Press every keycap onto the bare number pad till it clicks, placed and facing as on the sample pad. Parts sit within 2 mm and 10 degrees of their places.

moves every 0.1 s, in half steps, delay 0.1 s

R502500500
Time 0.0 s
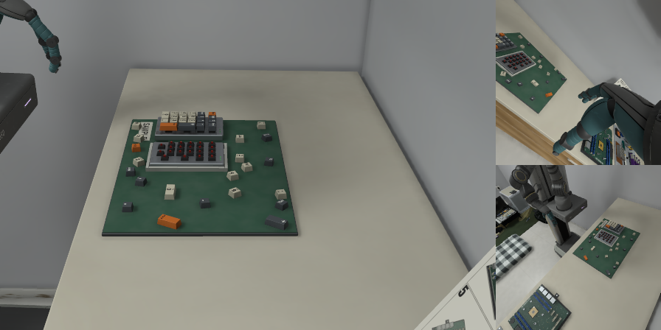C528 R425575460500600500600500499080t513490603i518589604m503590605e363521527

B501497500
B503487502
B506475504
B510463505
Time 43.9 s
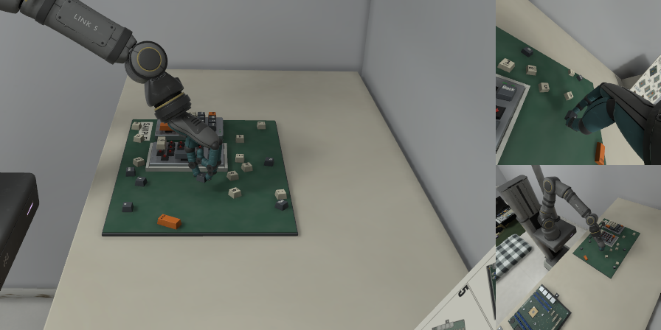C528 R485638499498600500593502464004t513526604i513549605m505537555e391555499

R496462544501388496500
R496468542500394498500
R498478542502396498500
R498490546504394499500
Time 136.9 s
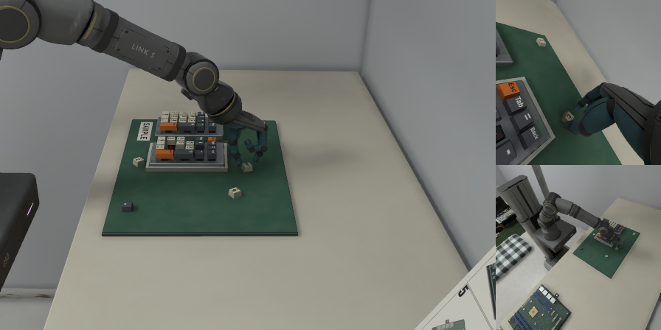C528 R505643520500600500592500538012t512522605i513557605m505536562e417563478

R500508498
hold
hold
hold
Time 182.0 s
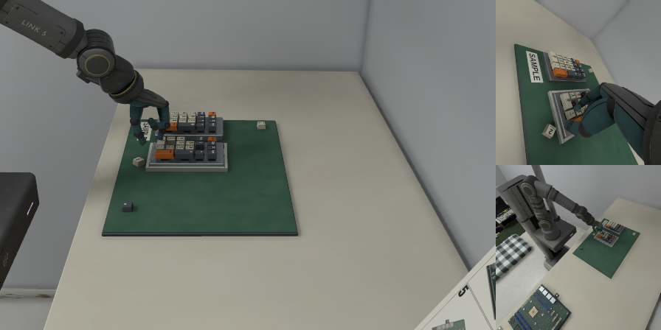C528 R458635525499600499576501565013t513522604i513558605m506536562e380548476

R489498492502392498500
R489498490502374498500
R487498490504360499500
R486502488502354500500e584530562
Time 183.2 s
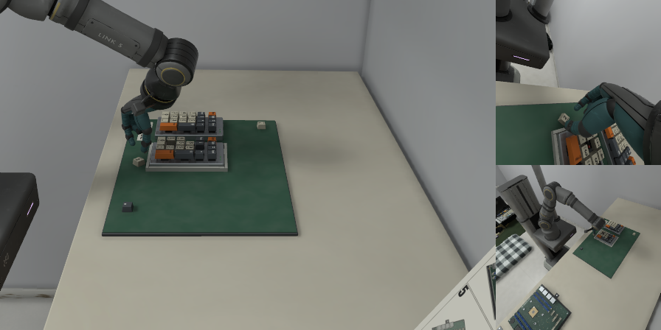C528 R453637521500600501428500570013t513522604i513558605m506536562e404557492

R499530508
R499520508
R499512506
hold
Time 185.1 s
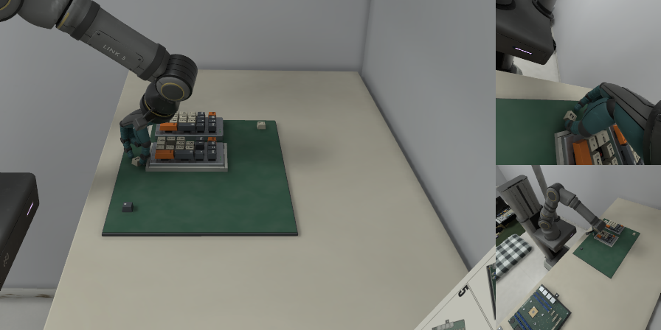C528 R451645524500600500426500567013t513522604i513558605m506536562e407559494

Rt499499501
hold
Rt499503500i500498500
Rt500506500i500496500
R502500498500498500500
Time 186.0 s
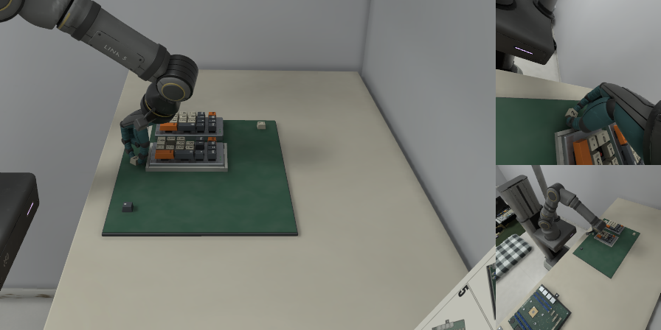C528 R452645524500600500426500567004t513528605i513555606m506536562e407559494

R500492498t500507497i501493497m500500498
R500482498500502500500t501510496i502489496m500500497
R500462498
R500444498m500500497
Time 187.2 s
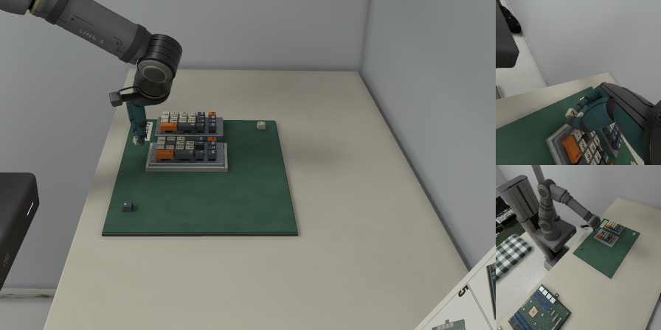C528 R453634525500600499465501594003t513530604i513553605m506537555e397553487

R519496507502640498500
R517496506502632498500m500501499
R515496506500618498500
R513496506502600498500
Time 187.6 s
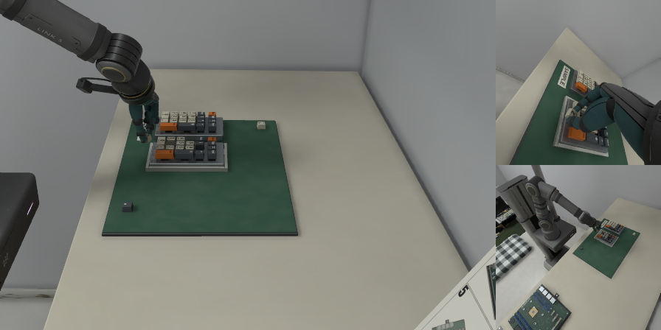C528 R456634526499600499540501592003t513530604i513553605m506537553e385549478

R513494506503584496500
R513494508503574496500
R513496508503572496500
R511498508502574498500
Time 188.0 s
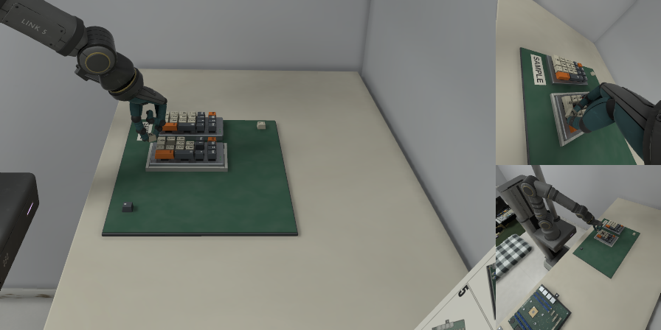C528 R458634527499600499579501561003t513530604i513553605m506538553e380548475

R513498508500578498500
R515496506500580498500
R517496506501590496500
R520498505501610496500
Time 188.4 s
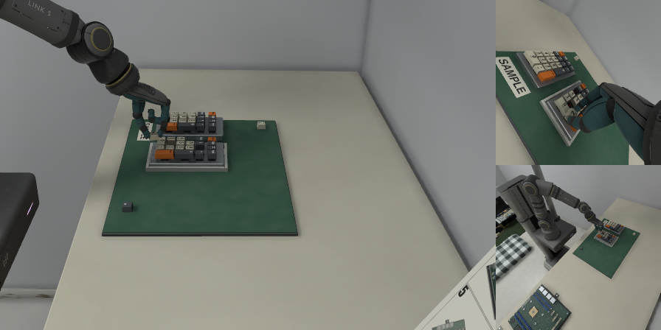C528 R459634528498600499597502525003t513530604i513553605m506538553e380548478

R523498507501630496500
R525500508501646496500
R523502509500652498500e586544595
R521504509498652498500
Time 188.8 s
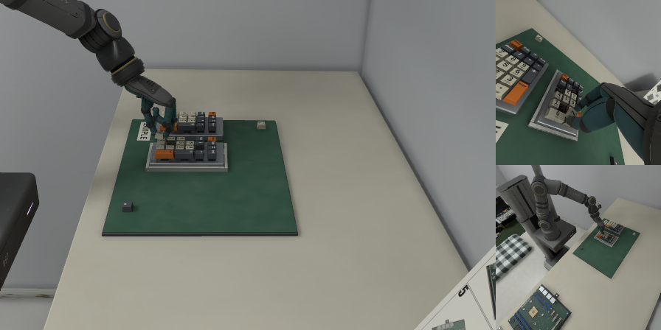C528 R463634529499600500592501462003t513530604i513553605m506538553e389550486

R517504508498642500500
R515504508498624500500
R511504506498602500500
R508504503500574500500
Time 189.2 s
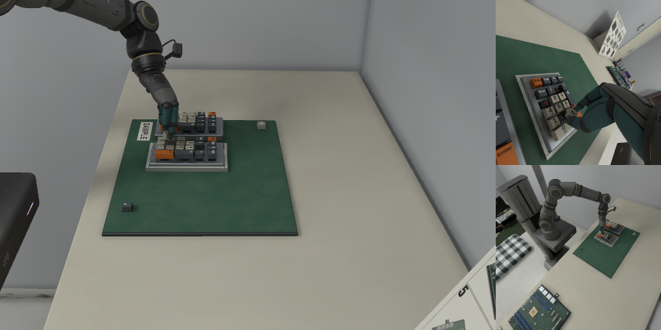C528 R466634531500600500538500408003t513530604i513553605m506538553e402560501

R506506501500548500500
R504510499500526500500
R502514498
R500512498
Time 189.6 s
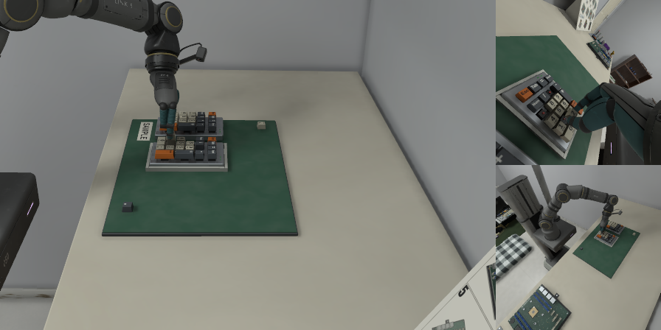C528 R467635532500600500505500400003t513530604i513553605m506538553e408566506

R500508498
R500504498
hold
hold
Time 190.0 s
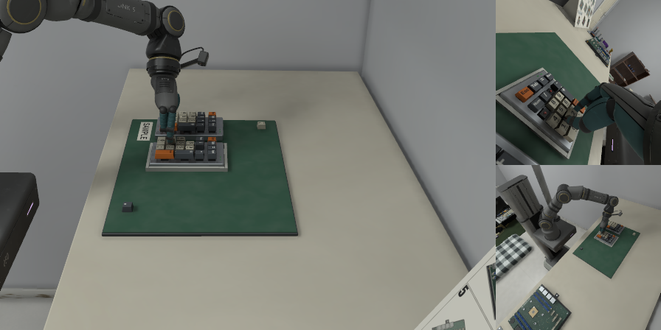C528 R467637532500600500503500400003t513530604i513553605m506538553e409567506

Rt502510497
hold
hold
R500502500500502500500
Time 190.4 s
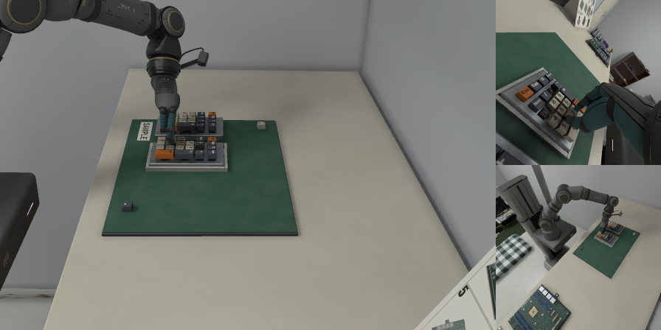C528 R467637532500600500503500400003t514530604i513553605m506538553e409567506

R500504502500504500500
R500506502
R500506500
hold
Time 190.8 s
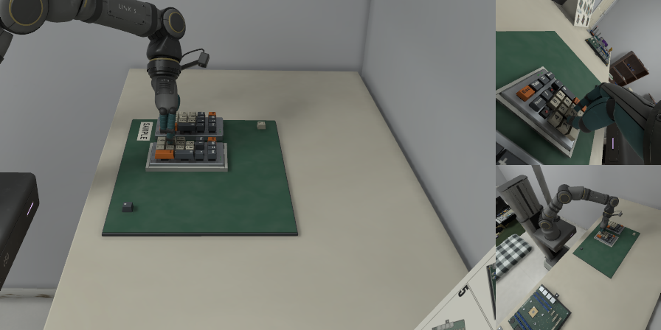C528 R467638532500600500502500400003t514530604i513553605m506538553e409567507

hold
Rt501507498i501493498
R500500498t500502499i500498499
R500496498t500499500i500501500
R500494498i500501500
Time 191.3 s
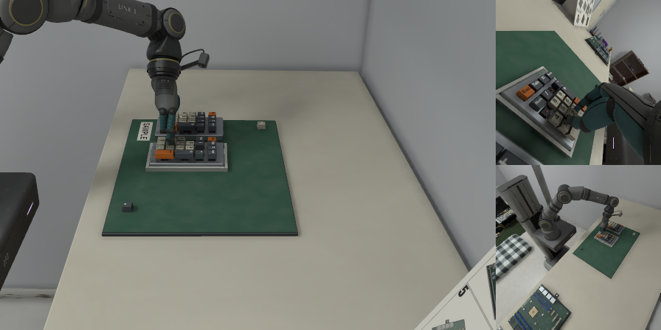C528 R467638532500600500502500400004t514529604i513554605m506538553e409567507

R500492498t500498500i500502500
Rt500498500i500502500
Rt500497500i500503500
R500496498t500495500i500502500m500500502
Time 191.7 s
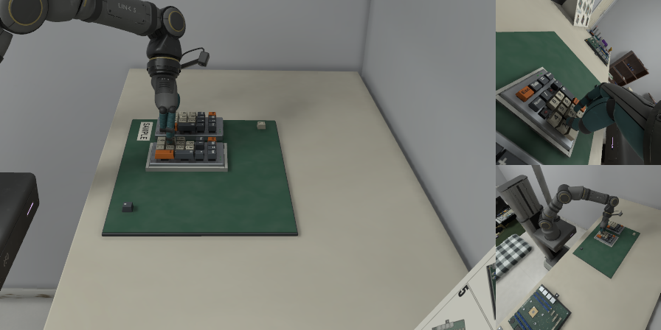C528 R467637532500600500502500400007t514527604i513556605m506538553e409567507

Ri500500501m500500505
R500498498i500499500m500498506
Rt499498500i500499500m500499506
Rm500499503
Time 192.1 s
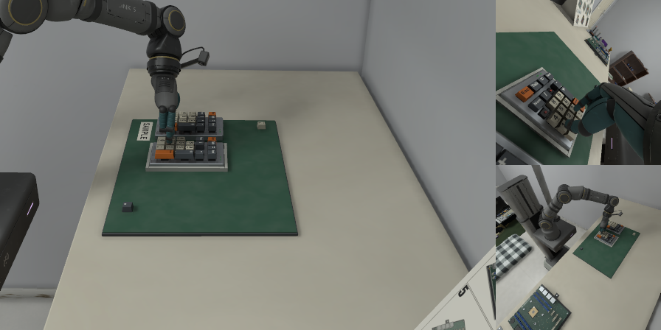C528 R467637532500600500502500400011t513523604i513557605m506536558e409567507

R500500500502500500500m500500502
R501498510510500501500m499500502
R501496520518500501500
R503498519518500501500
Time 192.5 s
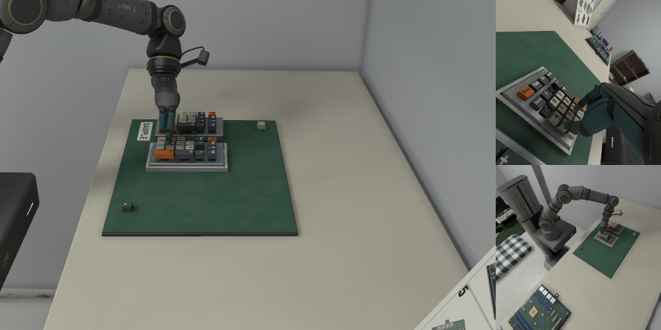C528 R467637533500600502502502400012t513522604i513557605m505536561e409567507

R502504512m500501501
R501510504
R500514500
R500516498
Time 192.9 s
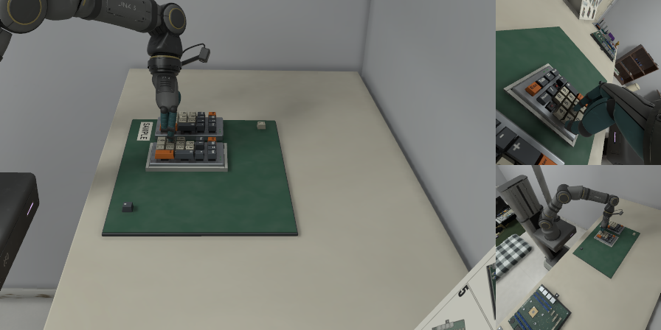C528 R467637535500600508502508400012t513522604i513557605m505537562e409566506

R500520500
hold
R500518502i499502501
hold
hold
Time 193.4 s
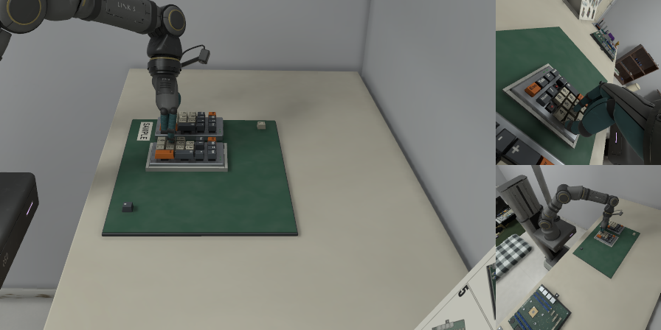C528 R467638535501600508502508400011t513522604i513555605m505537562e409567506

R498506502
R498496502502500502500i499503501
R497488504498500502500i499504501
R498482498492500501500
R495482477488500500500
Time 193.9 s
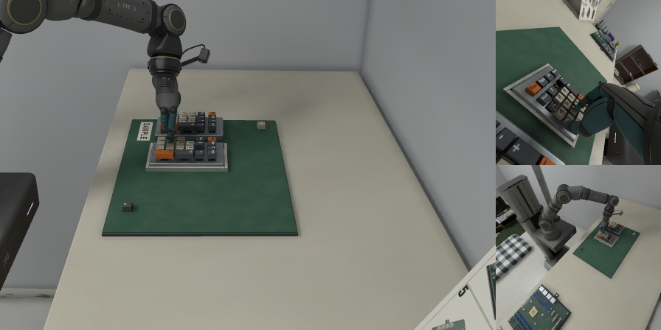C528 R467637535500600508502508400012t513522604i512557605m505537562e409567506

R489488450486500500500i500499500
R479494408490498501500
R470496371
R463496345498496502500
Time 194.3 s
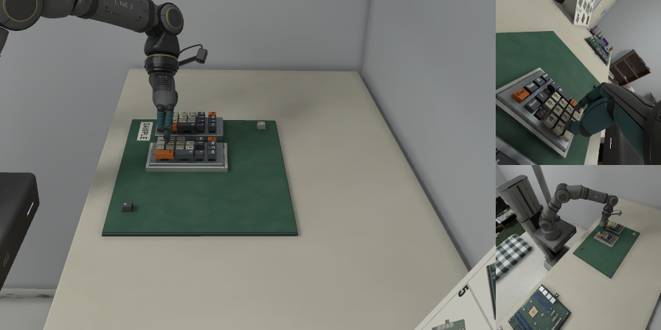C528 R465635529500600501502501400013t513522604i512558606m505537562e407564504

R459498333498496500500
R457510330
R459522335498496500500
R463528360
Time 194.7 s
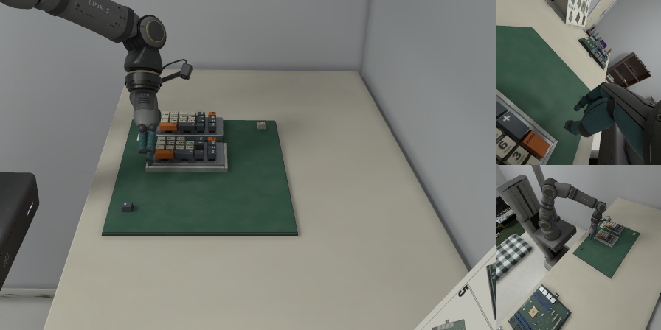C528 R460635505501600500504500400013t513522604i512558606m505537562e397554491

R471526389500498502500
R480524427
R486522456
R491518477
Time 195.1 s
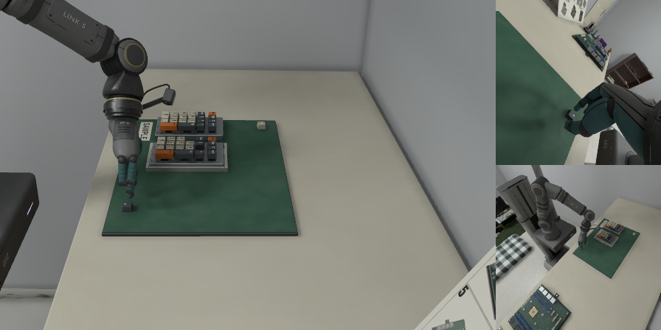C528 R455639485500600500505500400013t513522604i512558606m505537562e391550483

R496512487
hold
hold
hold
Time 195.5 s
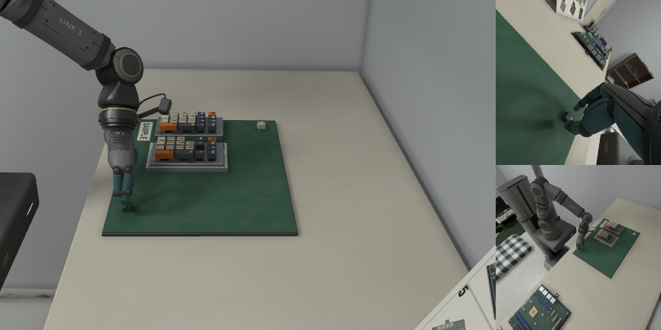C528 R454642482500600500506500400013t513522604i512558606m505537562e390550483

hold
R500508500
R500514500
R500518500
R500514498
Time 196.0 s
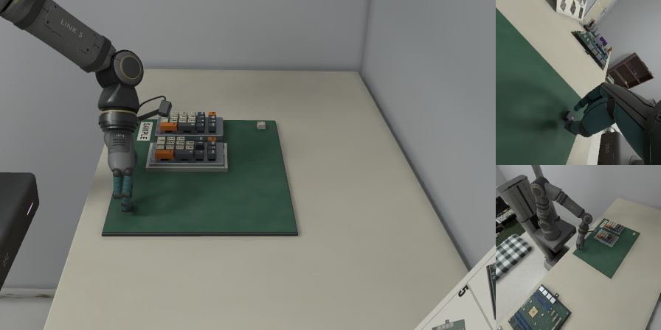C528 R454643482500600500505500400013t513522604i512558606m505537562e391550483

R502510498
hold
hold
hold
